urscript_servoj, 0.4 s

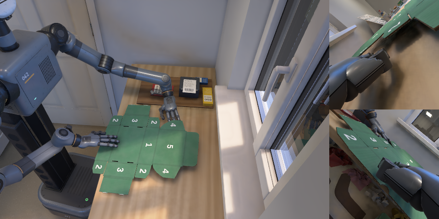R joints 6 46 -83 111 -52 -52 94, 319 -16 795, 29 12 -95, 87 37 31, 42, tips 61 91 68, 34 146 93, 6 153 101, -22 145 97. L joints 28 26 -5 53 83 -63 -91, 633 264 791, 25 -23 -94, -36 88 -31, 44, tips 60 -91 68, 33 -143 97, 6 -159 93, -22 -144 97. Torso joints 740. Base. Camera 818 -642 1896, -16 65 -74, 97 24 0
servoj([0.0973, 0.7961, -1.4522, 1.9360, -0.9101, -0.9136, 1.6432]) # right
rq_move(143) # right
set_thumb([0.061, 0.091, 0.068]) # right
set_index([0.034, 0.146, 0.093]) # right
set_middle([0.006, 0.153, 0.101]) # right
set_ring([-0.022, 0.145, 0.097]) # right
servoj([0.4833, 0.4595, -0.0876, 0.9333, 1.4569, -1.1071, -1.5938]) # left
rq_move(139) # left
set_thumb([0.060, -0.091, 0.068]) # left
set_index([0.033, -0.143, 0.097]) # left
set_middle([0.006, -0.159, 0.093]) # left
set_ring([-0.022, -0.144, 0.097]) # left
set_torso([0.740])
set_base([0.000, 0.000, 0.0000])

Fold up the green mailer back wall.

servoj([0.1102, 0.7716, -1.4612, 1.8732, -0.9227, -0.8943, 1.6873]) # right
set_thumb([0.060, 0.090, 0.068]) # right
set_middle([0.006, 0.152, 0.103]) # right
set_ring([-0.022, 0.145, 0.096]) # right
servoj([0.4837, 0.4601, -0.0868, 0.9328, 1.4582, -1.1084, -1.5944]) # left
rq_move(155) # left
set_thumb([0.061, -0.091, 0.069]) # left
set_index([0.033, -0.142, 0.097]) # left
set_middle([0.006, -0.145, 0.109]) # left
set_base([0.000, 0.000, -0.0003])
